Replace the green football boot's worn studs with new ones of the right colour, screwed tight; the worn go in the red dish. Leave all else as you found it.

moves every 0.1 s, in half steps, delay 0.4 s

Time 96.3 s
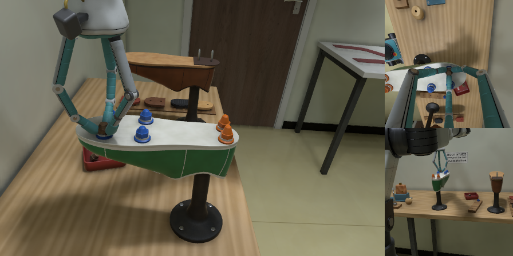C530 R471560350500600500407500537013t500487698i511507698m488507699e543490404

Rt500499500i502501500m500501500
Rt500498500i502500500m500501500
Rt500498500i502500500m499501500
Rt500496500i503501500m498502500
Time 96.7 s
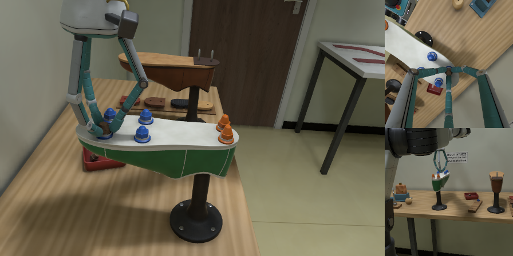C530 R471560350500600500403500477015t500487698i510508698m487507699e543490404

Rt500498500m498502499
Ri502501500
R502498499501506502500t500498501i503501501m498501500
R502496499501544502500t500497501m498501501
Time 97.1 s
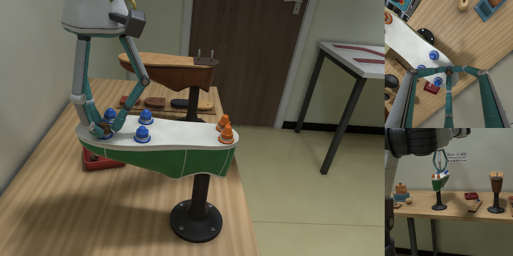C530 R472560350500600500404500472020t500484698i513508699m485509700e543490404

R502494499500588500500t500497501
R503492498500622500500i501501500e500494493
R503492498500634500500t500499500i501501500m499500500e500494493
R502492499500638500500e500492493
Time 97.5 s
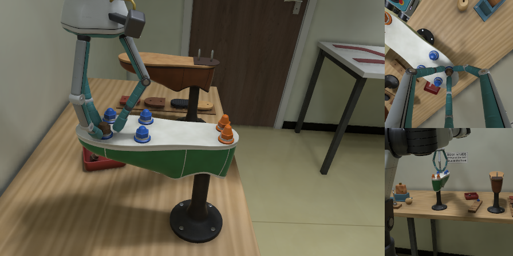C530 R472560350500600500402500478027t500481699i517510699m483511699e543490404

R502492499500638500500i501500500
R503494500500638500500
R502494499500636500500t500502500i498498500m503498500
R503494500500638500500i496497499m505497499
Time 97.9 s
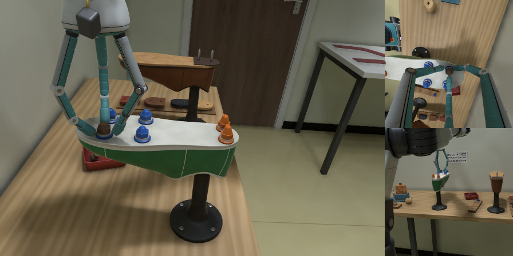C530 R472559350500600500414500551030t500479699i518511699m482511700e543489403

R503496500500638500500t500508498i489494497m511494497
R504496499500638500500t500501500i498499500m502499500
R503498498501636502500i502502501m497502501
R503496498501636502500i505503502
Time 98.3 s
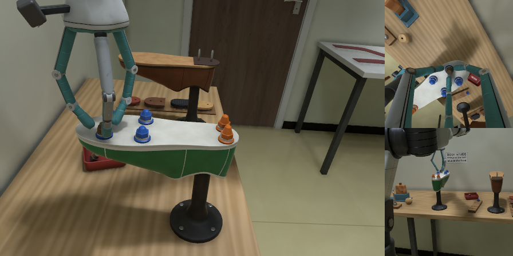C530 R471558350501600500479500598026t500480699i517509699m484509700e543488403

R503498498501638502500
R503496498500638500500m499500500
R503498498500638500500
R503496498500638500500e502496496
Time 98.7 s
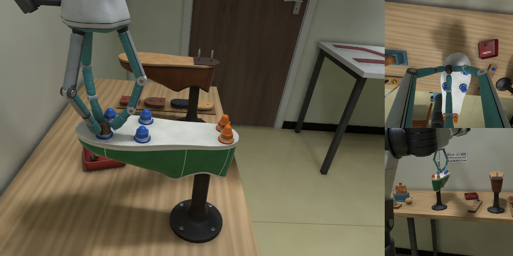C530 R471558350500600500557500582023t500482699i515509699m485509699e544488404

R503498498500638500500
R504498499500638500500
R504498499500636500500
R503498498500636500500
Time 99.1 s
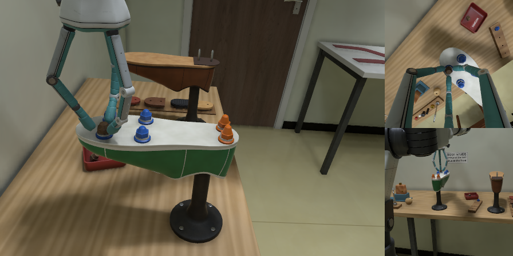C530 R471558350500600500597500524024t500482699i516509700m484509699e544487404

R502496499500638500500
R503496498500638500500
R502496499500638500500e500494493
R503498498500636500500
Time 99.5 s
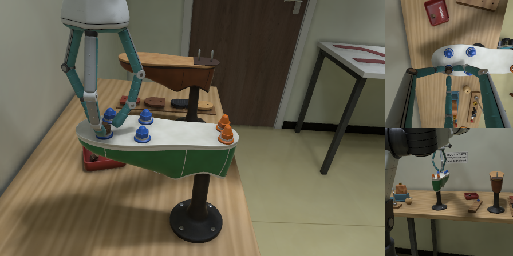C530 R471558350500600500584500446024t500482699i516509700m484509699e544486404

R503498498500638500500t500502500i497498500m502499500
R504498499500638500500t500507500i495497500m504498500
R503496498500630500500t500505500m504498500
R503496500500592500500t500504500i495497500m504498500
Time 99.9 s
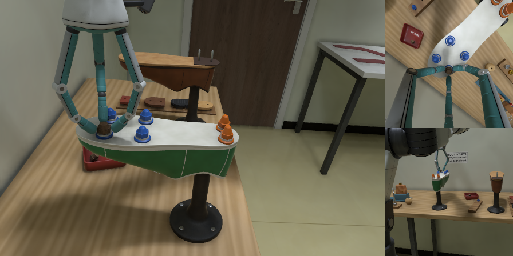C530 R471558350500600500508500400024t500482699i516509700m484509699e544484403

R503498498t500499500i496498500m504498500
R503498498i499500500m504497500
R503498498500496500500t500505498i492496496m507496497
R503498498500456500500t500507498i490495496m508495496
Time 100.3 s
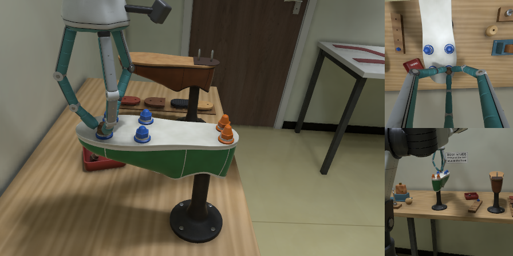C530 R471558350500600500437500422014t500487699i511506700m488507699e544483403

R504498499501412502500t500507498m508495496
R504498499501378502500
R503498500501366502500i494495498
R502498499500364500500m509497498
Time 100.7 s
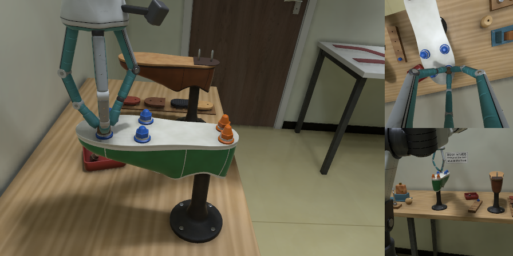C530 R471558350500600500437500422010t500488698i509505699m490506699e544483403

R502498499502364499500m509498497
R502500499502364499500
R503500498500362500500
R503500498500362500500i493495497e498506497
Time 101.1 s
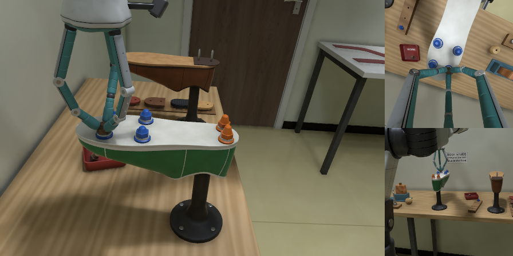C530 R472558350499600500507500400009t500489698i508505699m490505699e544485404

R503498498500362500500
R502498496501364502500
R502498496500364500500
R503498498498364501500m507497498
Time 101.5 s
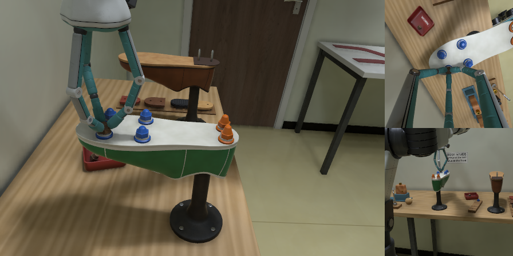C530 R472558350500600500571500429009t500489698i509505699m490505699e544486403

R503498498500362500500
R503498498500362500500i493494497
R504498495500362500500
R504498495500364500500
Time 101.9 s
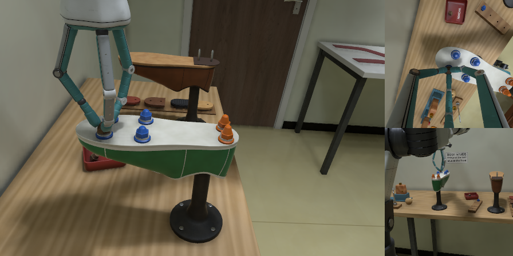C530 R471558350500600500599500513009t500489698i509505699m491506699e544486403

R505498496498364501500
R505498496500364500500t500506498i491493496m508497497
R503498498500364500500t500507498i489492496m509496497
R505498496500364500500t500509497i488492495m511495496e500504497
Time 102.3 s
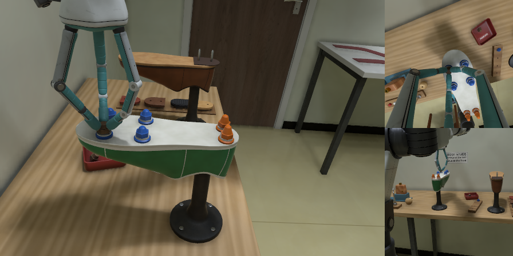C530 R471558350501600500558500581009t500489698i509505699m491506699e544488403

R505498496500364500500t500509497i487491494m512494495
R504498499500362500500t500510496i485489493m514493494
R503498498500362500500i484488493m515492494
R503498498500362500500t500511496i483487492m517492493
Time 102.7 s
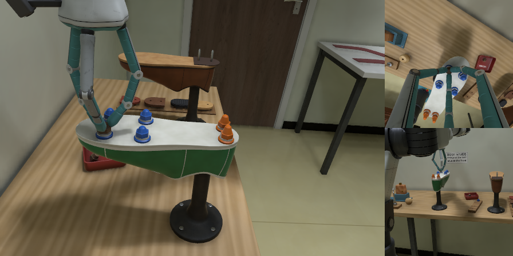C530 R471558350501600500491500600009t500489698i509505699m491506699e543488403

R504498499500364500500t500512496i482486491m519491492
R504498499500364500500t500511496i484488492m517493493
R504498499500370500500t500509497i487490494m514494495
R504498499500404500500t500503499i496497498m505498498
